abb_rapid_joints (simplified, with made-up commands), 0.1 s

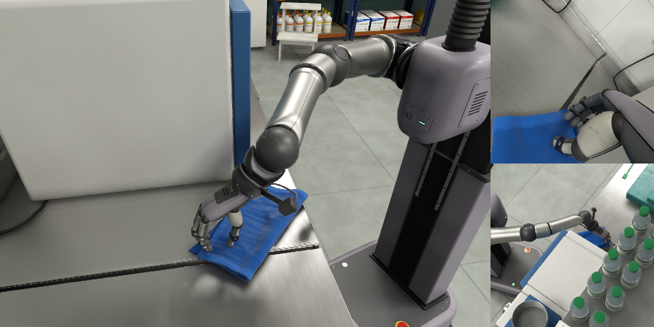R joints 104 -9 58 39 -91 -58 73, 682 83 933, 8 7 -99, 96 -28 6, 24, tips 13 21 104, 18 58 105, 4 58 105, -11 58 103. Torso joints 712. Camera 846 498 1437, -37 -71 -60, -88 47 0
MoveAbsJ [103.8,-9.4,57.7,39.3,-91.0,-58.4,72.7], v10, fine, tool0;
g_MoveTo 24.5;
Set_thumb [12.8,21.1,104.1];
Set_index [17.6,58.1,105.0];
Set_middle [3.8,58.3,104.7];
Set_ring [-11.0,57.7,102.5];
Set_torso [712.0];

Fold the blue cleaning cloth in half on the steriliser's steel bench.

MoveAbsJ [103.6,-9.6,57.5,39.2,-91.1,-58.2,72.9], v10, fine, tool0;
g_MoveTo 24.6;
Set_thumb [12.7,21.2,104.1];
Set_index [17.1,58.1,105.1];
Set_ring [-11.0,57.8,102.5];
